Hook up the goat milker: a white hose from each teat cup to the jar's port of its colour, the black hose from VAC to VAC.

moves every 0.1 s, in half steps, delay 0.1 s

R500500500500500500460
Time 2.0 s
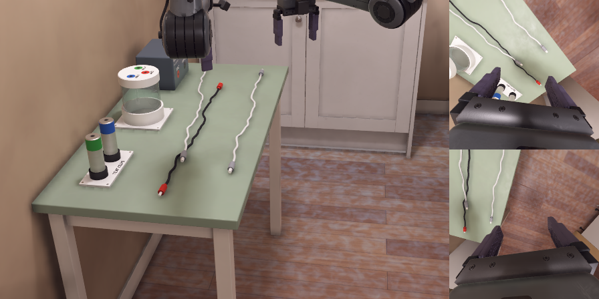C529 R546647666499600501594501533094e595602599 L479652645502600504538503407094e479601553

R511506482499490496460 L506506485496484501500
R527518455497474489460 L514516460489460502500
R544532426502454482460 L522526425481450504500
R555542408510438476466 L530532394473450508500
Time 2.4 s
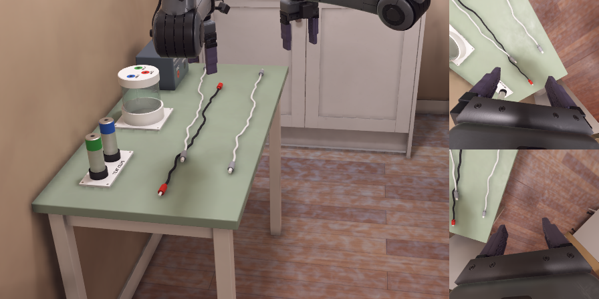C529 R549649660505600500589496546066e599603597 L481654639500600498555498416094e475600551

R561552401520428478500 L530534376471466509500
R556558404529424489500 L525528370471490508500
R543554416531432501500 L521520386474504504500
R526544434526446510500e563494349 L512510415479510501500
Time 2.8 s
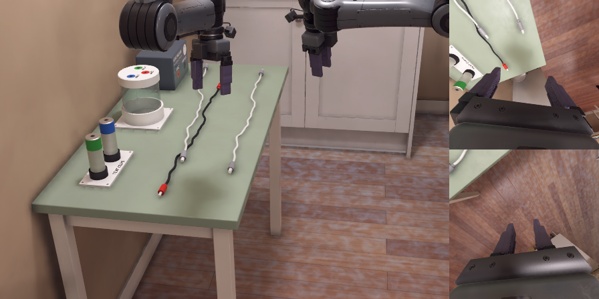C529 R563662637509596527546472584039e629604576 L488661610495597475569485430094e459590541

R518538451521454515500e535486329 L507504438484512500500
R517534457517460516500 L506504450487510501500
R514534458512464519500 L505504460492508500500
R512534460508462525500e529462414 L501500480
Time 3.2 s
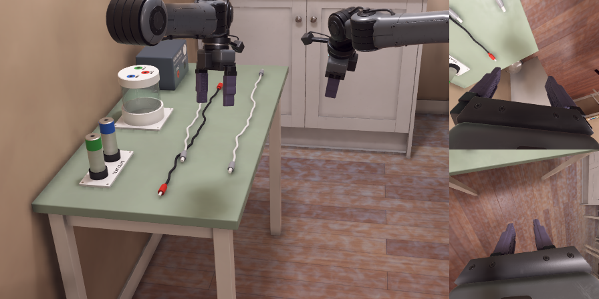C529 R566670626487592538521465591039e635599543 L489662598493594466564478426094e456587538

R511538455504460528500e543464457 L501500496498502500500
R512546449495454530500e550470498 L501500502
R510554441488448534500e548480530
R512562435478442534500e534498564
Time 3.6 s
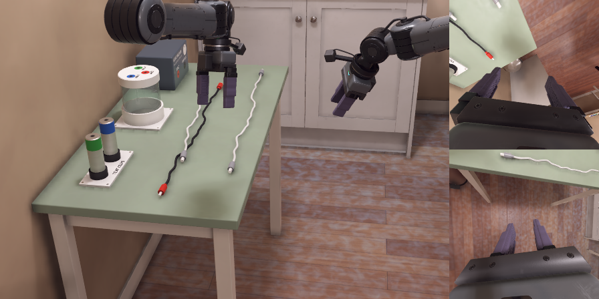C529 R568678616459587529499468595039e643594538 L489662597493593465563477426094e456587538

R513572429466436531500e510520597
R511574437459438523500e481536621
R507572446458444513500
R502570459464452504500
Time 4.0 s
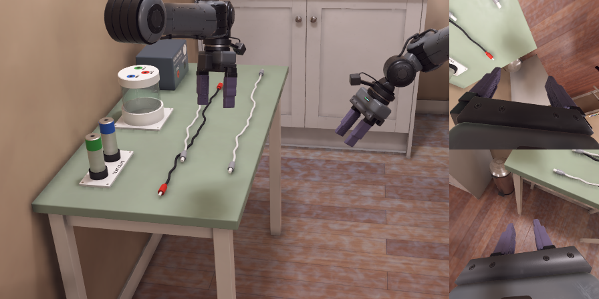C529 R570695599439576478456491589039e643599563 L489662597493594465563478426094e456587538

R498568475477470501500
R494564484490488498500
R493554488497496497500
R493536496
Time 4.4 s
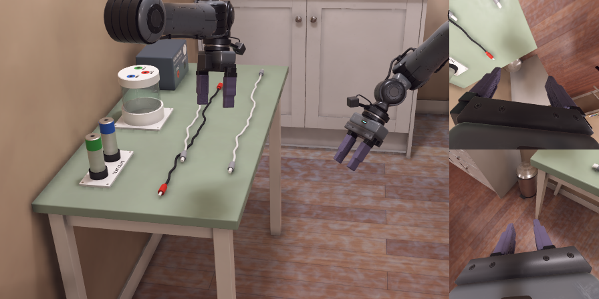C529 R569707594443573462445500583039e633603575 L489662597493593465563478426094e456587538

R497516503
hold
hold
hold
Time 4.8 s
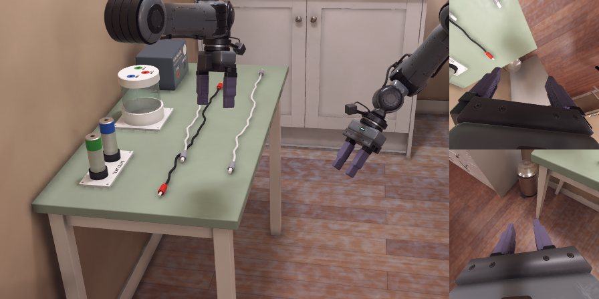C529 R569711594443573462444500583039e629604578 L489662598493593465563477426094e456587538

hold
R500502500
B502502504
B506506512
B511512523
B517518533
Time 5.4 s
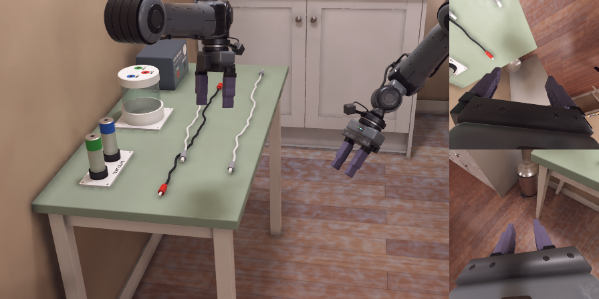C529 R567711596444573461442500582039e627604584 L487662598494593465565477428094e455587538

B521523542
B525527551
B528531558
B531535565
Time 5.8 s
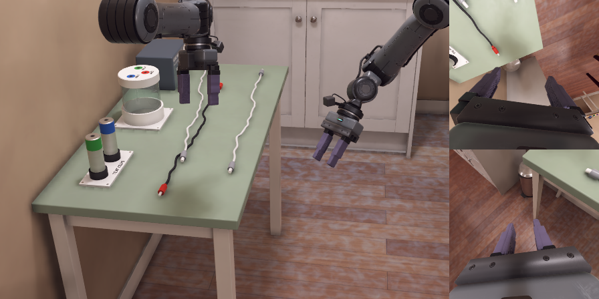C529 R556711609449573455433500574039e618604602 L477662602498593465573477436094e452587539

B533538570
B534540574
B536542576
B537542578
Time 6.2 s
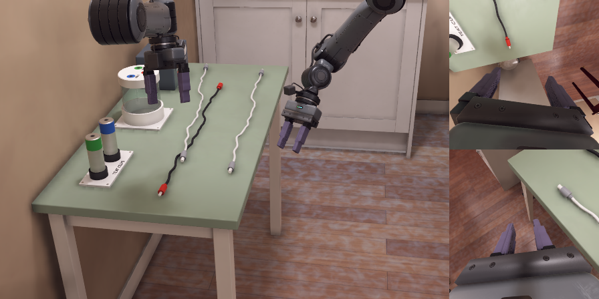C529 R530711632462573444417500556039e587604644 L455662605506594465586477455094e445587538

B537543578
B536542577
B534540574
B532538570
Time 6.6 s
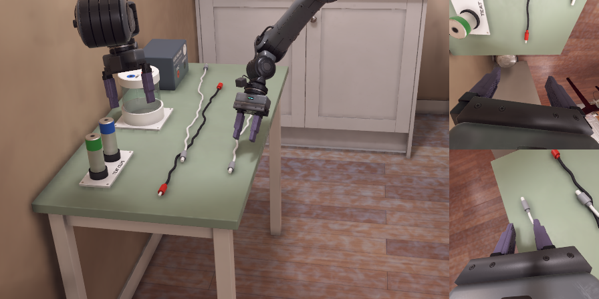C529 R498711647476573436406500535039e552604672 L432662603514594468595478477094e439587535

B530535564
B527531557
B524526550
B520521541
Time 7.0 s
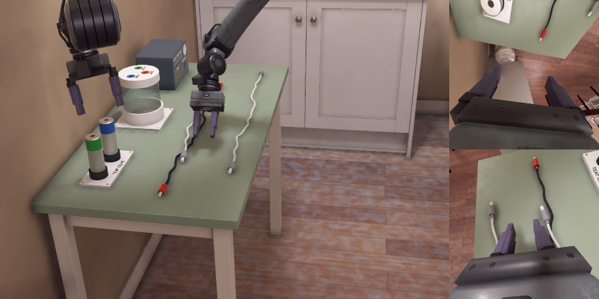C529 R474711652488573433402500518039e528604684 L417662598520594471597478494094e436587533

B516517532
B511512522
B506506513
hold
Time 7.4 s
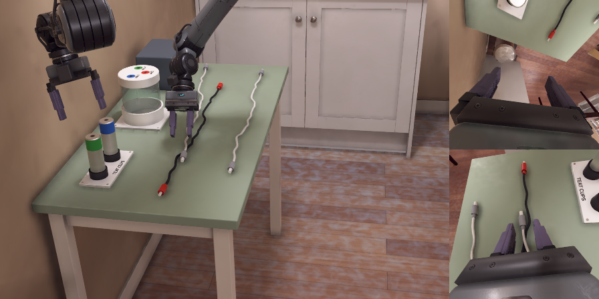C529 R459711654495573432400500507039e509604692 L407662594523594473597478504094e434587531

hold
hold
hold
R505508487500502500487
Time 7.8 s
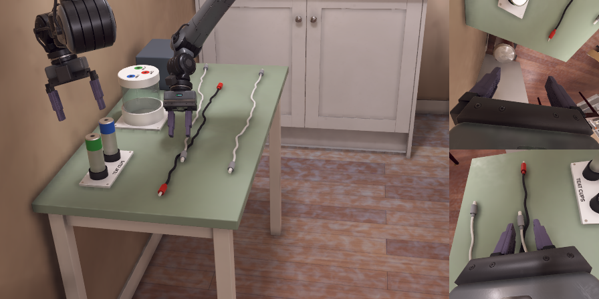C529 R459711654495573432400500507039e509604692 L408662593523593473597477504094e434587531

R510518474
R511524470500502500500
R510526476
R509526481
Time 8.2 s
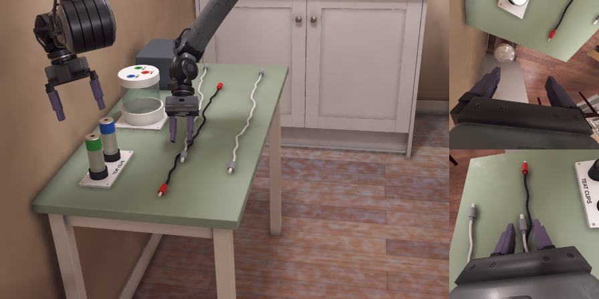C529 R461715649494573432400500509027e508605688 L408662593523593473597478504094e434587531

R506526485500502500500
R502522490
R503516495
R513510497
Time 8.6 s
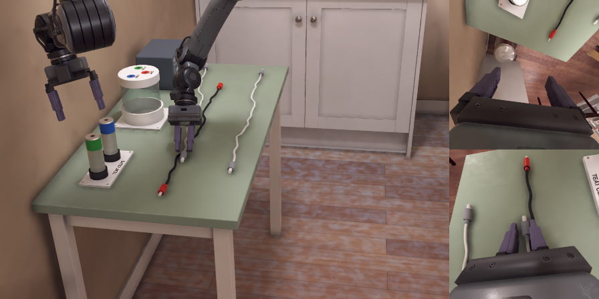C529 R462720646494573432400500509026e505606686 L408662593523593473597478504094e434587531

R521504497
R523500497
R519502498
R512512501
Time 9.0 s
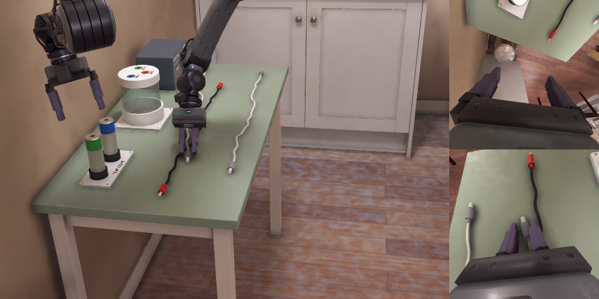C529 R466721646494573432400500509026e507606685 L408662593523593473597477504094e434587531

R506520501
R500514502
hold
R500506502502500500474
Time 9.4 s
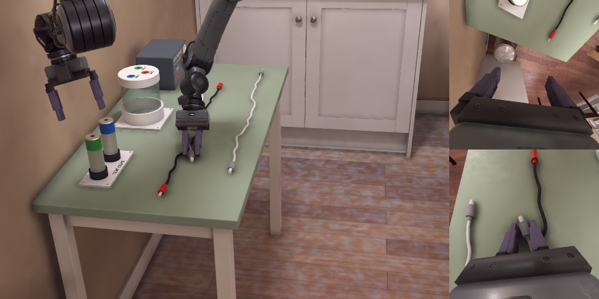C529 R468723646494573432400500509026e504606685 L408662594523593473597477504094e434587531

hold
hold
hold
hold
hold
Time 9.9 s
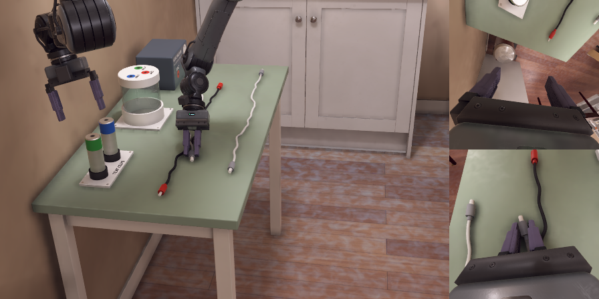C529 R468723646494573432400500509018e504606685 L408662594523593473597477504094e434587531

hold
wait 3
R503484505
R506460510501500502500
R518436511503496515500
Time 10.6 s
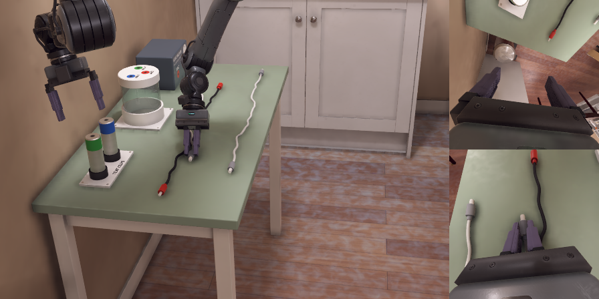C529 R468722646494573432400500509017e507606685 L407662593523593473597478504094e434587531

R521422505505492532500
R517412498510486552500e641454497
R506406491519482568500
R486410488531478575500
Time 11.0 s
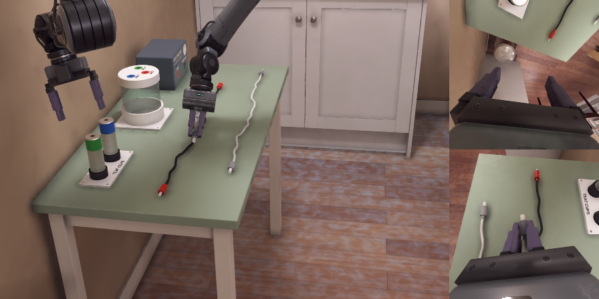C529 R471703647477573436404470500017e541596687 L408662594523593473597477504094e434587531

R466416488541478576500
R441428488553478570500
R426438490563478564500
R411446495569480554500
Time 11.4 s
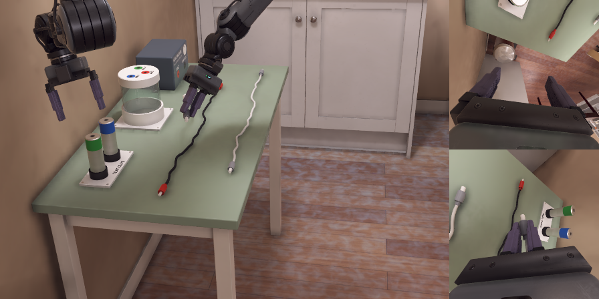C529 R465688645451572451430434472017e555587685 L408662594523593473597477504094e434587531

R400454498576482545500
R388464502578482533500
R386472505581482524500
R380478510579484513500e430558434
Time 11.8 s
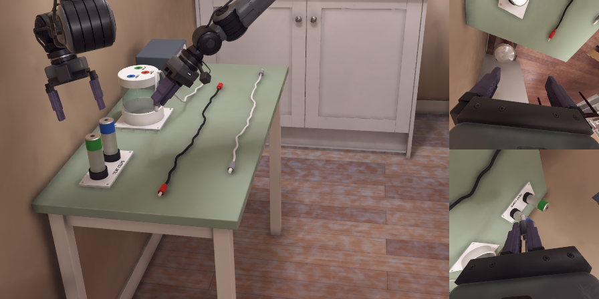C529 R440677645430570485463447423017e552592670 L408662593523593473597477504094e434587531

R382486511578486502500
R396492512564488497500
R418498509547492495500
R442502509528496496500
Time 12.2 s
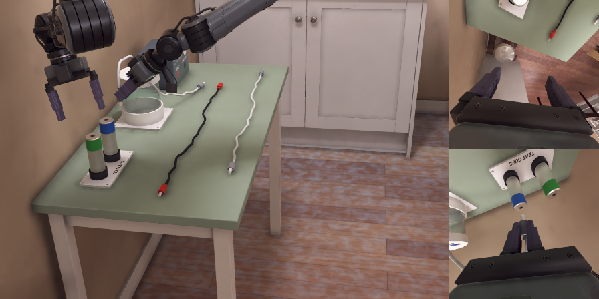C529 R417674647428568514473492404017e534603658 L407662593523593473597478504094e434587531

R462504505
R481504504
R491504502
hold
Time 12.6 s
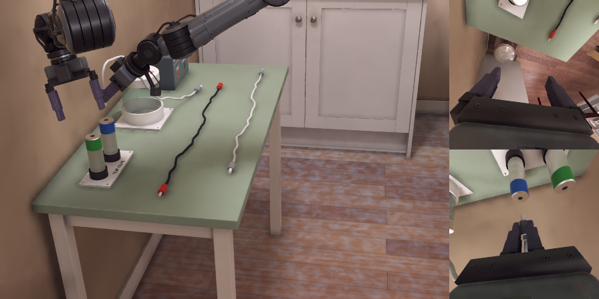C529 R410675648429568519474500403017e529605657 L408662594523593473597478504094e434587531

hold
hold
R498514500499500494500
R498528500497500487500
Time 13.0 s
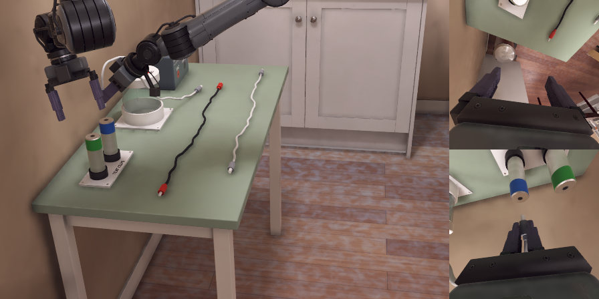C529 R410675648429568519474500403017e528605656 L408662594523593473597477504094e434587531

R496532501495500486500
R500532500497500487500
R500528498498498491500
R500524498
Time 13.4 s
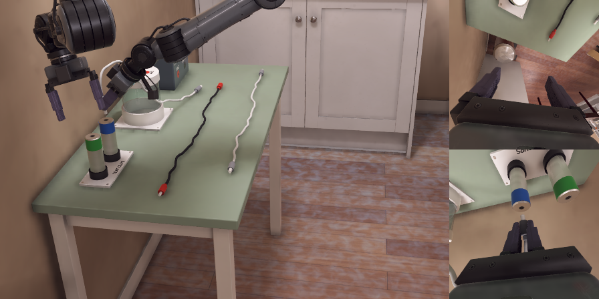C529 R409682648436575517475500403017e524607656 L408662594523593473597477504094e434587531

R501520502
R501516502
R502516500
R506520499501500496500
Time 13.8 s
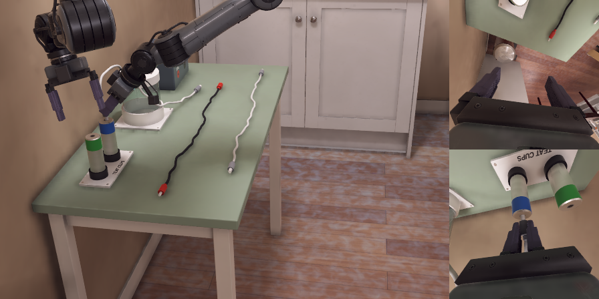C529 R409685648436575516475499403017e523607656 L408662594523593473597477504094e434587531

R506522499
R504522499499500496500
hold
hold
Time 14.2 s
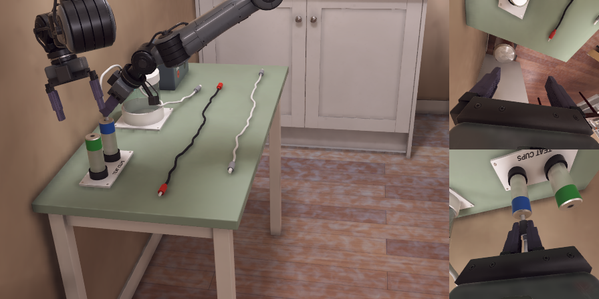C529 R409686648436575516475499403017e523607655 L408662594523593473597477504094e434587531

R502508500501500496500
R500496500500500498500
R498492501
R496492501
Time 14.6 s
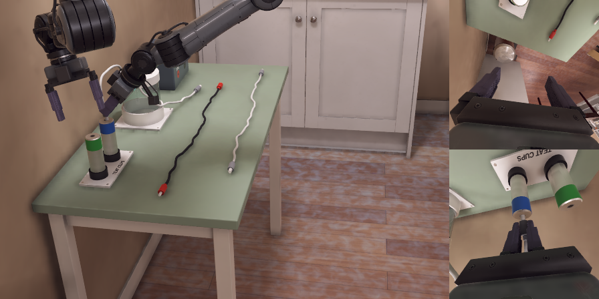C529 R409685648437576516475499403017e523607655 L408662593523593473597477504094e434587531

R496498501
hold
R500508500
R502514500
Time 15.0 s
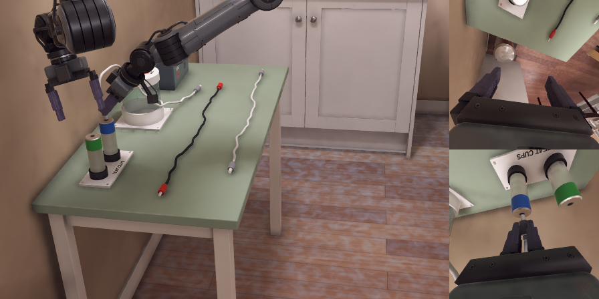C529 R409685648437576516475499403017e523607655 L408662593523593473597477504094e434587531

R502516500500500498500
R504516499
hold
hold
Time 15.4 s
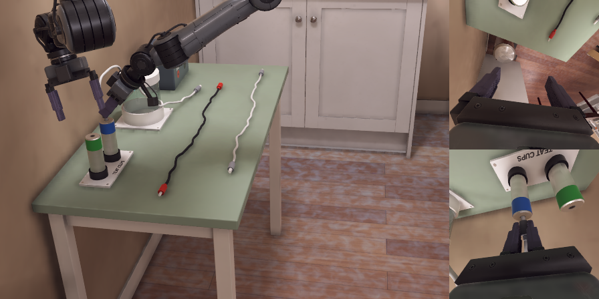C529 R409687648436575517474500403017e522607655 L408662594523593473597478504094e434587531

hold
R508516500499498496500
R510524500499498494500
R513532499500500492500
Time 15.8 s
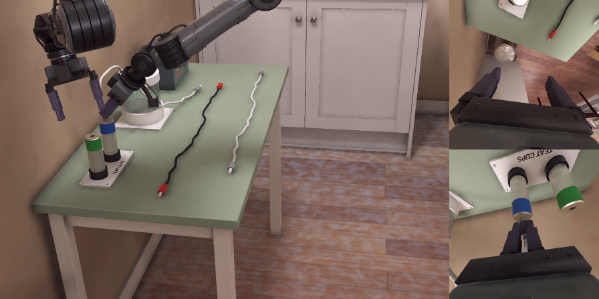C529 R409687648436575516475499403017e522607655 L408662594523594473597478504094e434587531

R517538498500500490500
R519542498
hold
R516530500
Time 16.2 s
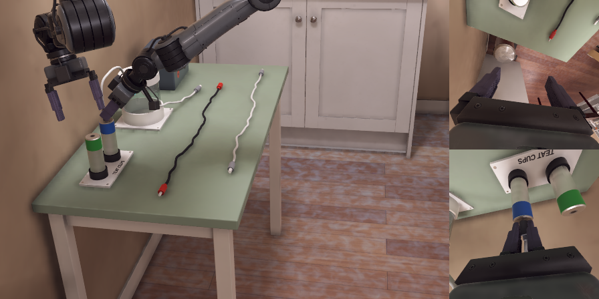C529 R409689648435575517475500403017e522607655 L407662594523594473597478504094e434587531

R515528499
R508518500498500491500e492502508
R502508500499500496500
R500504500
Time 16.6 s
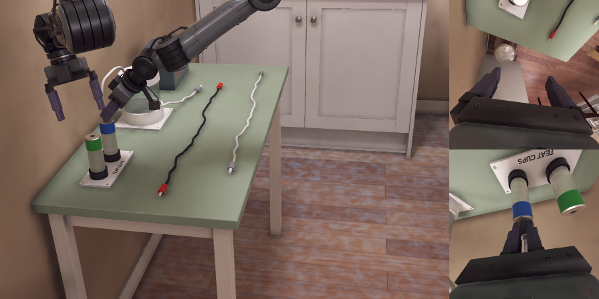C529 R409689648436575517475500403017e522607656 L408662594523593473597478504094e434587531

hold
hold
hold
R502504499499500498522
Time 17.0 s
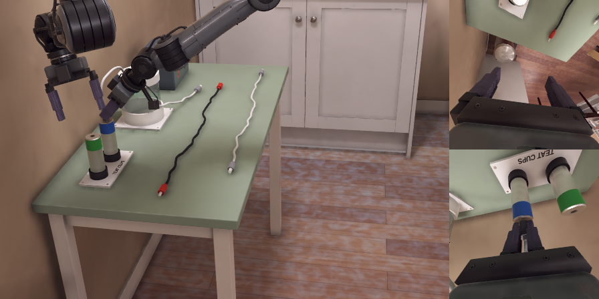C529 R409689648436575516475499403017e521607656 L408662594523593473597477504094e434587531

hold
hold
hold
R502504499
hold
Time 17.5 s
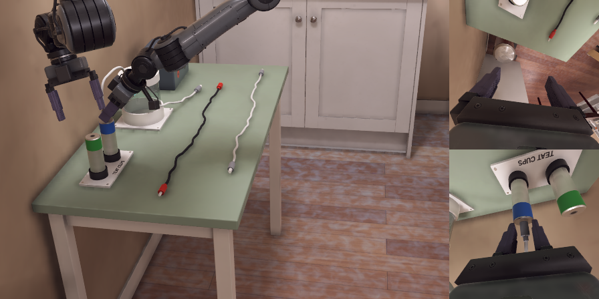C529 R409690648437576516475499403039e521607656 L408662593523593473597477504094e434587531

R502498500
R519478496
R541456493
R568440498504498499500
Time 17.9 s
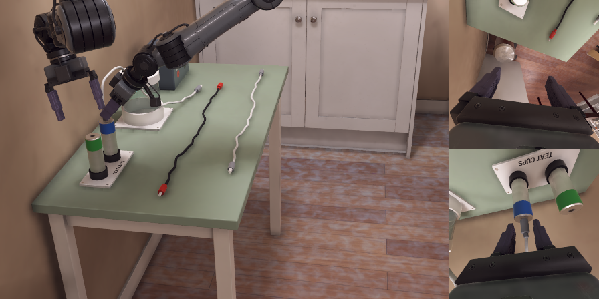C529 R414684647437576516475499403039e527606656 L408662594523593473597477504094e434587531

R586430508511496498500
R600438528524492493500
R606454548540488487500
R606472565550486481500
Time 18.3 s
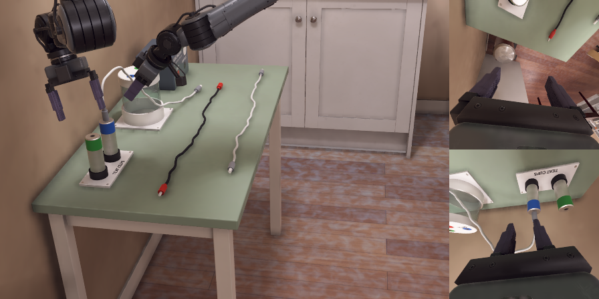C529 R434671653440576525481518403039e545598661 L408662594523593473597477504094e434587531

R605486575551484475500
R606496583551484469500e537474525
R605504587548484464500e530476528
R603510586544486461500e527478525
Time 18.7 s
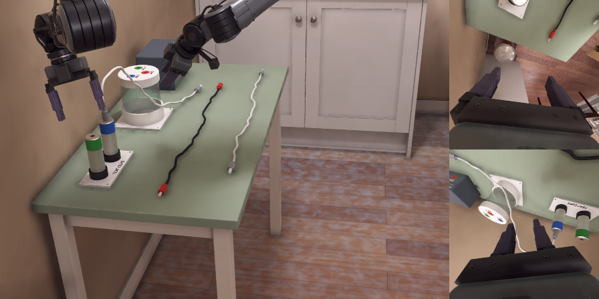C529 R455670668450575544498550413039e552593665 L408662594523593473597477504094e434587531

R600514588541486458500
R598518589535486455500
R598520589530486452500
R598524589527488449500
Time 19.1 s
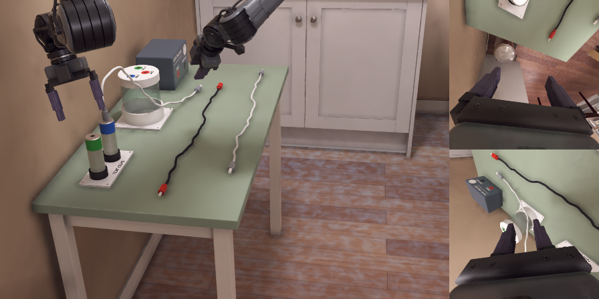C529 R479673690470573562531569434039e558587673 L408662594523593473597477504094e434587531

R596526589523488446500e510488509
R592528588517488445500e507490512
R594530586512488441500
R590532589507488438500
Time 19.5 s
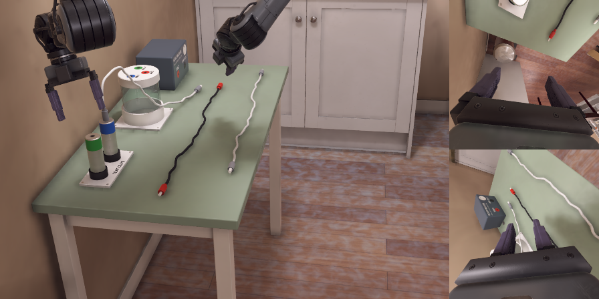C529 R497679707491571570560560447039e560585675 L408662593523593473597477504094e434587531

R586534588499488436500
R581538591494486433500
R575544590487486433500
R553544579486492447500
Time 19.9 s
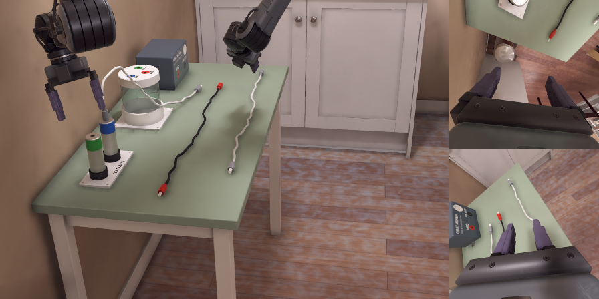C529 R518688730523569569588516456039e556586684 L408662594523593473597478504094e434587531

R528540562489496469500
R509536541493498486500
R497528528
R495516513
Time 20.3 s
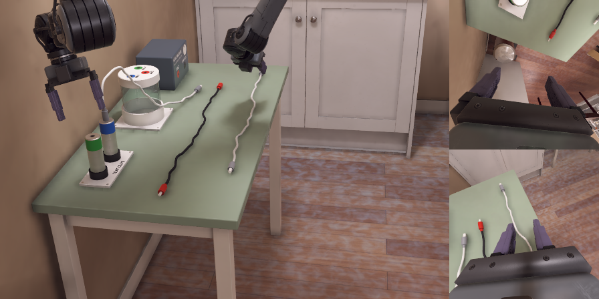C529 R521696740532568566590500457039e551590686 L408662594523593473597478504094e434587531

hold
R500500500
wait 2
B502501508
B507502524
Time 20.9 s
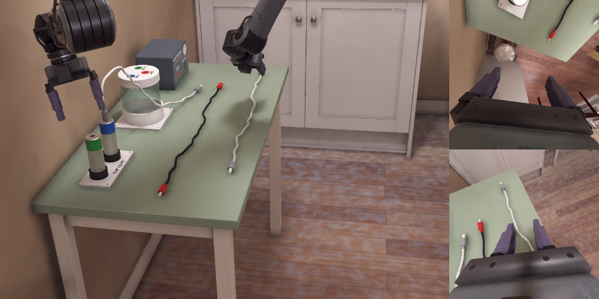C529 R521697741531568566590500457039e549590687 L408662593523593473597477505094e434587531

B512504542
B516505555
B518506562
B518507563
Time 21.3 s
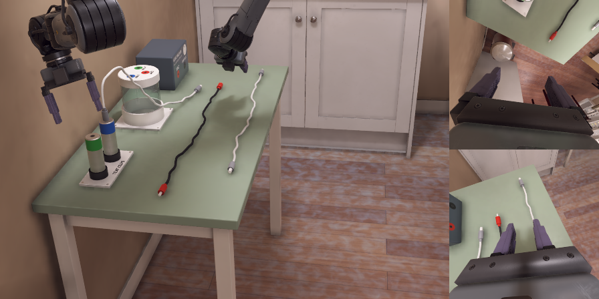C529 R498697751522568570595500470039e531590703 L406662589526593476596477518094e442587531

B516507559
B513505548
B510503533
B505501515
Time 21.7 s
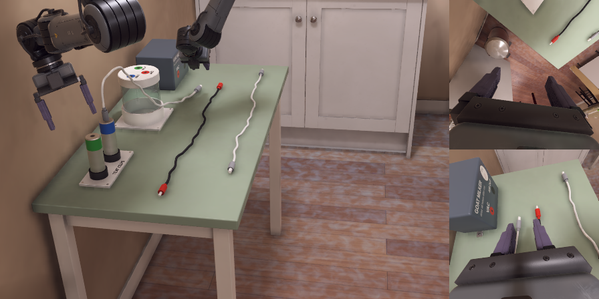C529 R468697758510568572599500486039e511590716 L404662584530594481592478533094e449587532

hold
hold
hold
hold
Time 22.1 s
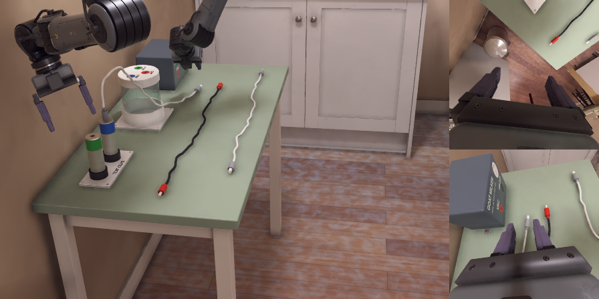C529 R466697759509568572599500487039e511590716 L405662583530593481591477535094e449587532

hold
hold
R500508500e500508500 L500508500e500508500
R500524500e500524500 L500524500e500524500
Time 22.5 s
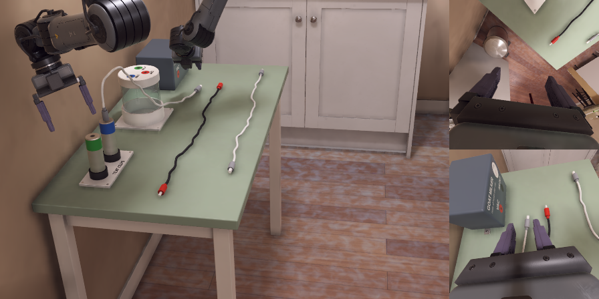C529 R466697759509568572599500487039e511591716 L404663583530593481591477535094e449587532

R500538500e500538500 L500538500e500538500
R500546500e499544498 L500546500e500544502
R500546500e497544497 L500546500e501542502
R500540500e500540500 L500540500e500540500
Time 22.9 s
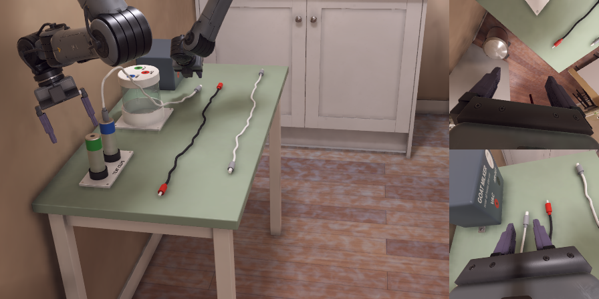C529 R466707759509568572599500487039e510600716 L404672583530593481591477535094e449596533

R500528500e505530505 L500526500e499534496
L500510500
hold
hold
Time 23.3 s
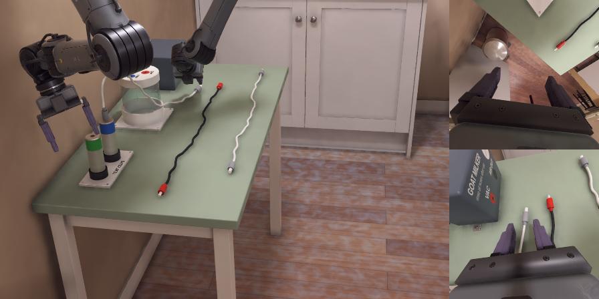C529 R466710759509568572599500487039e511604716 L404676583530593481591477535094e449600532

hold
hold
R505520524
R509538547500502500500
R507544549
